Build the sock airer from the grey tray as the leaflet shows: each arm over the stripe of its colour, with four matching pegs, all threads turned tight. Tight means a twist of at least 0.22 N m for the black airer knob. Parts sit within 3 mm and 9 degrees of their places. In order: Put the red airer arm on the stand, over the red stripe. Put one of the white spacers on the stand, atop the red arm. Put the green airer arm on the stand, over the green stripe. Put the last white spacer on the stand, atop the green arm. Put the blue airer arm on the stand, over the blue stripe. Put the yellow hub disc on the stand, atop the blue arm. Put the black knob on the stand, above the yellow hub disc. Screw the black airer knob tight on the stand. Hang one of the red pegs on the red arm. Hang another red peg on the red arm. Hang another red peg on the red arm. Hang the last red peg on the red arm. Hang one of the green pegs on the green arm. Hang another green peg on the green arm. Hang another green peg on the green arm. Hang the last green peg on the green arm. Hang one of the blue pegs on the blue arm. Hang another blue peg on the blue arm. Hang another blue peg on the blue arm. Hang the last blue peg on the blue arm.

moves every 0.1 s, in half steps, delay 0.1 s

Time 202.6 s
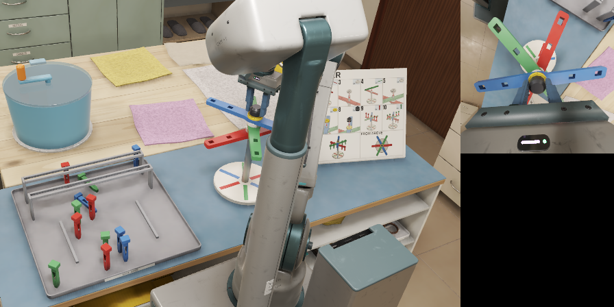C537 R539705570500600500417500555033e552610490

R500500500500584500500
R500500500500606500500
R499500498500616500500
R499500498500618500500
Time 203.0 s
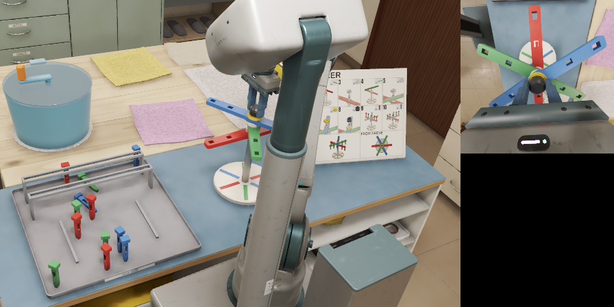C537 R539705570500600500465500594033e548610490

R499500498499618498500
R499500498499620498500
R499500498499620498500
R498500497499618498500
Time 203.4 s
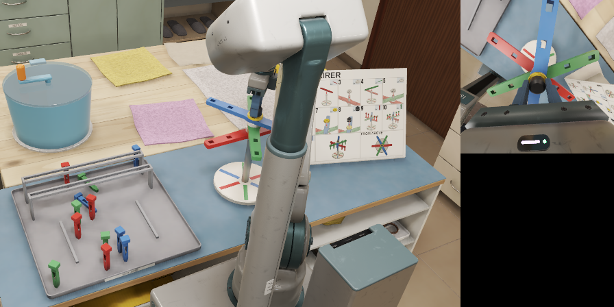C537 R539705571500600500547500588033e543609490

R498500497499618498500
R498500497499618498500
R498500497499618498500
R497502495497620499500
